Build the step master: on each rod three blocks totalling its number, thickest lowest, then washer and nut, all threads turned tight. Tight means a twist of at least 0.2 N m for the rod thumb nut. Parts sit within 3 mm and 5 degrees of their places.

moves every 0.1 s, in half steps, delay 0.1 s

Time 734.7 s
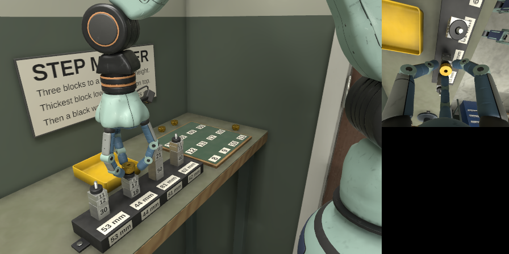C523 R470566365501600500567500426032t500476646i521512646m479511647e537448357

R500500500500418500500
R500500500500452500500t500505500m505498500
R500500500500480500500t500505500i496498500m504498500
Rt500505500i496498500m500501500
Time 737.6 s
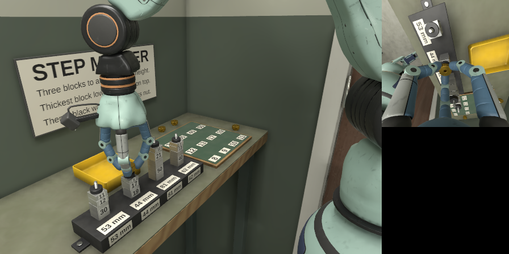C523 R470566364501600500496500600019t500483646i515508646m484508646e536449357

R501500502500620500500
R503500501500618500500
R503500501500618500500
R502500499500614500500t500510495i489496494m512491493
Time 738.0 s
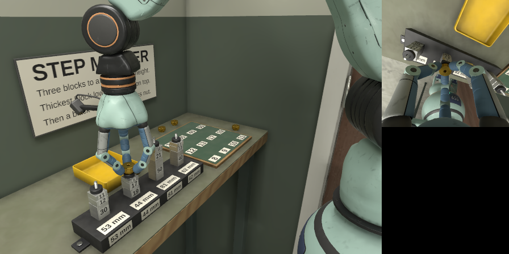C523 R470566365501600500575500566019t500483646i515508646m484508647e537448357

R502500499502580499500t500503498i496499498m504497498
R500500500502542499500t500499500i501501500m499501500
R500500500500506500500t500497500i502502500m497502500
R500500500500478500500t500495500i504503500m496502500
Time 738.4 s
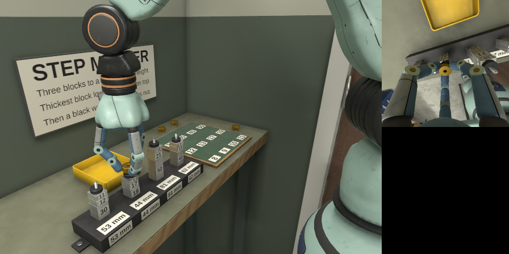C523 R470566365501600500599499511021t500482646i516509646m483509647e537448357

R500500500500438500500t500494500i505503500m496502500
R500500500500402500500t500496500i504502501
R500500500500386500500m499501500
R500500500500384500500
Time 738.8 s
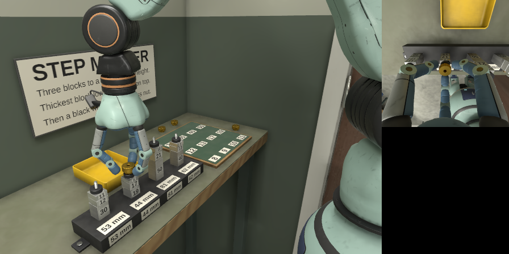C523 R470566365501600500586499551032t500476646i520512646m479511647e537448357

R500500500500386500500
R500500500500384500500
R500500500500384500500
R500500500500386500500
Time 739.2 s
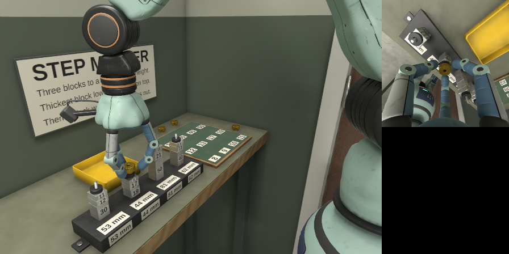C523 R470566365501600500516500599033t500475646i521512647m479512647e537448357

R500500500500384500500
R500500500500384500500
R500500500500386500500
R500500500500386500500
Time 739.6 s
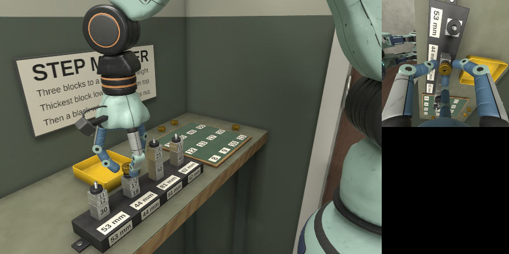C523 R470566365500600500434500575033t500475646i521512647m479512647e537448357

R500500500499384498500
R500500500499384498500
R500500500500386500500
R500500500500386500500
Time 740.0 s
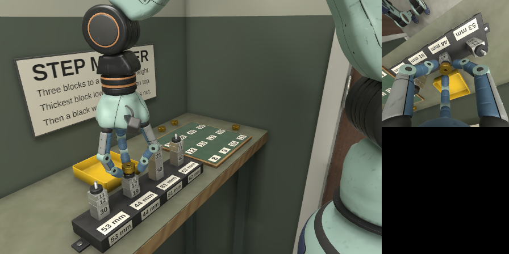C523 R470566365501600500400501498033t500475646i521512647m479512647e537448357

R500500500500382500500
R500500500500384500500
R500500500500386500500
R500500500500384500500
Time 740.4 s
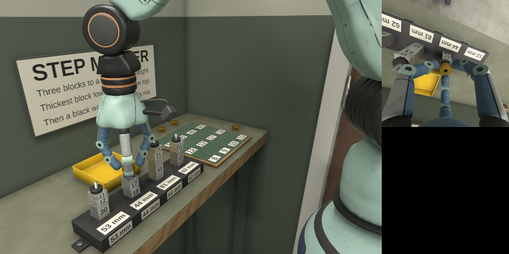C523 R470566365500600500437500423033t500475646i521512647m479512647e537448357

R500500500500384500500
R500500500500384500500
R500500500500384500500
R500500500500384500500
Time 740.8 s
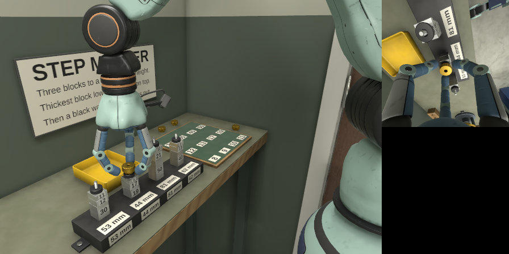C523 R470566365501600500519500402033t500475646i521512647m479512647e537448357

R500500500501384502500
R500500500501392502500t500505500i495497500m505498500
R500500500500418500500
R500500500500452500500t500505500i495497500m505498500
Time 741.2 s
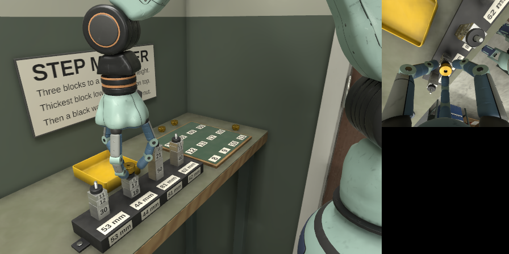C523 R470566365500600500586500449031t500476646i520512647m479512647e537448357

R500500500500480500500t500505500i495497500m505497500
R500500500500494500500t500505500i495497499m501500499
Rt500501500i498499499m503499499
Rt500505497i492495495m509495495
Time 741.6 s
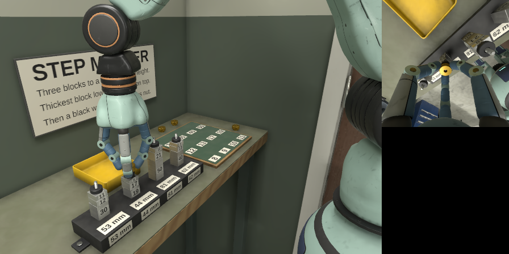C523 R470566365500600500595500470022t500482647i516509648m482510648e537448357

R500500500500508500500t500509495i487492492m515492492
R500500500500550500500t500513493i482489489m520489489
R500500500500594500500
R500500500500614500500t500514493i480490488m519489489
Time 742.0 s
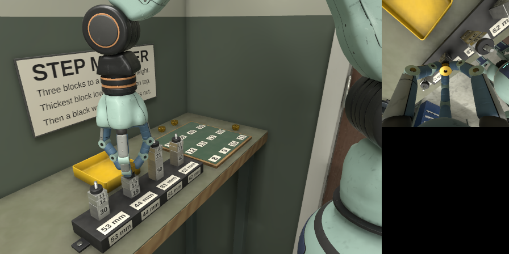C523 R470566365500600500590500456019t500483646i516508646m484509646e537448357

R501500502500616500500t500516492i477488486m521488487
R501498502500620500500t500517491i475487484m523487485
R500498500500618500500t500518490i474486483m525487484
R500500500500618500500
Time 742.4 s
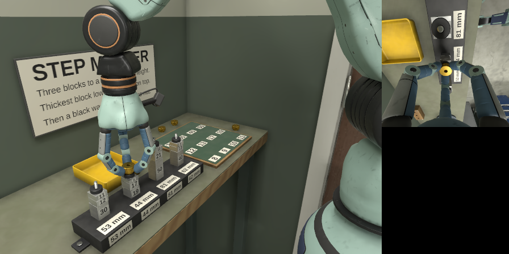C523 R470566365500600500523500403019t500483646i515508646m485509646e537448357

R500500500500618500500
R500498500500618500500
R500498500500620500500
R500500500500620500500
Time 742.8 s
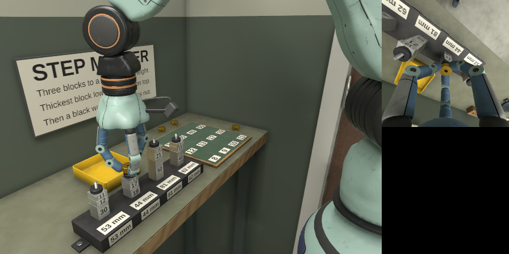C523 R470566365501600500440501420018t500483646i516508646m485509646e537449357

R500500500500618500500
R500498500500618500500
R498498501500618500500i473488483m523487485
R498500501500620500500
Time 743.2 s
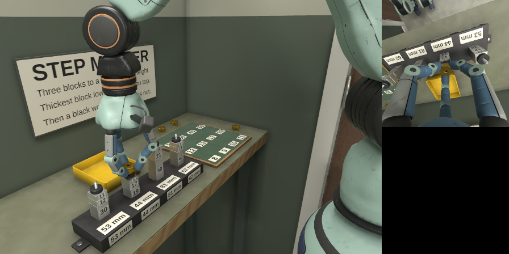C523 R470566365501600500400501497018t500483646i516508646m485509646e536449357

R498500501501620502500
R498500501501620502500
R498498501500620500500
R498498501500618500500
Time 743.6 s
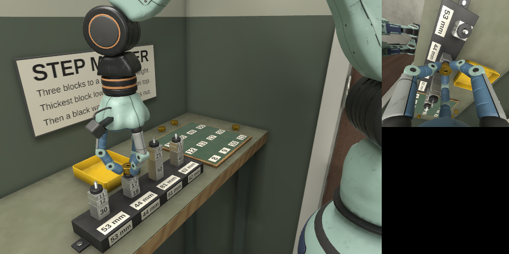C523 R470566364500600500435500576018t500483646i515508646m485508646e537448357

R499500503500620500500
R499500503500620500500
R499500503500618500500
R499500503500618500500
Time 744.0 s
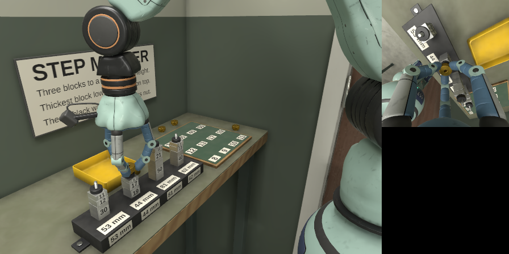C523 R470566364501600500519500598018t500483646i515508646m485508646e536449357

R499500503500618500500
R499500503500618500500
R501500502500612500500t500514493i480490488m519491489
R501500502502580499500t500505498i493496497m507497497
